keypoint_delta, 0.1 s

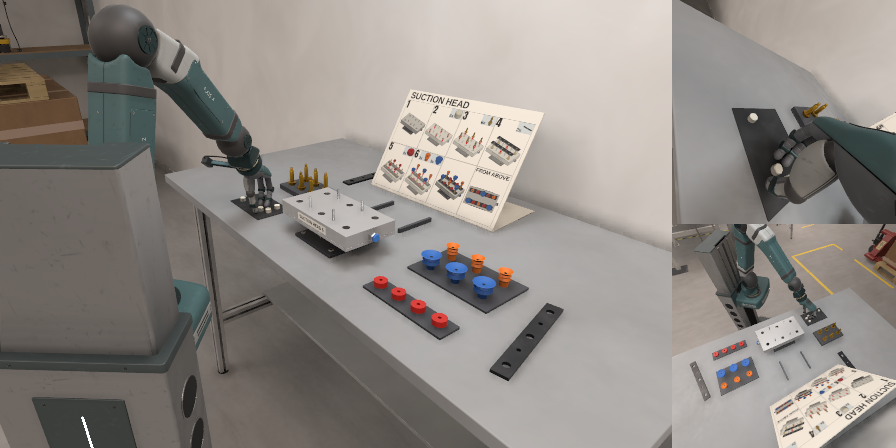R -203 492 1154, 0 100 0, 36 0 93, 25, tips 15 26 124, 24 67 125, 6 67 125. Base. Camera 511, 0 43 90, 100 1 0

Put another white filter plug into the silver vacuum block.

R500500500503500508497500492t500504500i500495500m500495500 B500500500
